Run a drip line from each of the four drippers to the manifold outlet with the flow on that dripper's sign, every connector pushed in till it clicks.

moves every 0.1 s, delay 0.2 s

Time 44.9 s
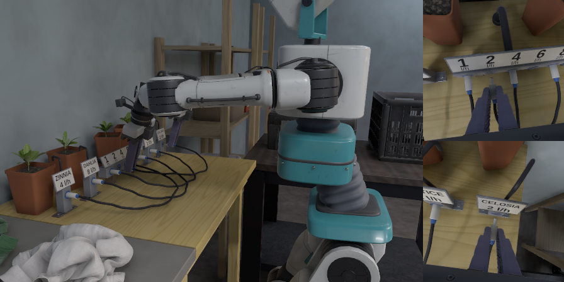C513 R459592618472595513529495595012e552524623 L434592535473594522529487595012e476522450

hold
R497500501 L496500501
R494500502 L493500502
R493499502 L493500502
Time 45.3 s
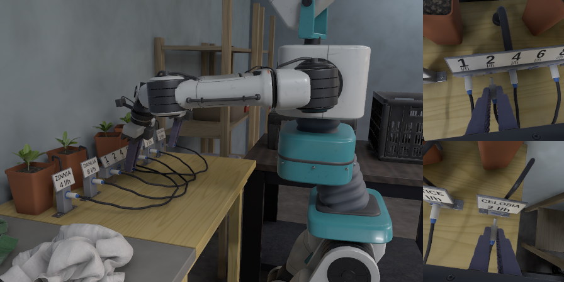C513 R460592618472595514529495595012e552524623 L434592535473594522529487595012e476522450

R493499502 L494500502
R492500502 L493500503
R491500503501500501500 L491500503
R487499504501500502500 L486499504501500502500
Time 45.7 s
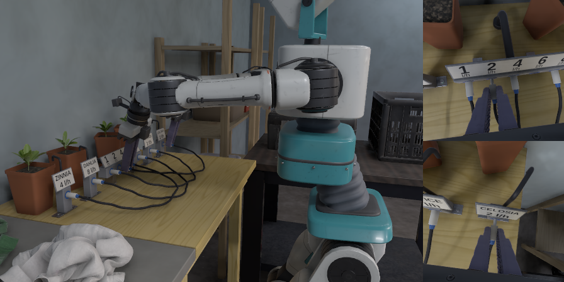C513 R457592619472595513529495595012e550524621 L431592536473594522529487595012e477522452

R482499506501500504500 L481499506502500504500
R479498507502500505500 L478498507502500505500
R476498508502500507500 L475497508503499507500
R476497508 L475497508
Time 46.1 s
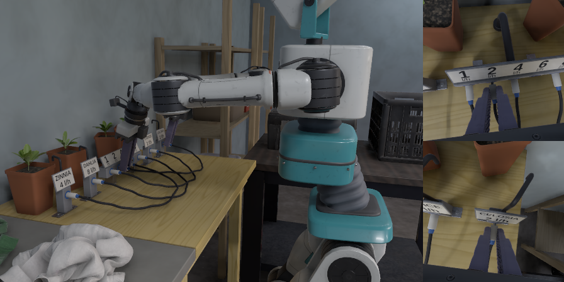C513 R455592619473595514530495595012e547524619 L430592537474594521530487595012e477523454

hold
L479497507503500506500
hold
hold
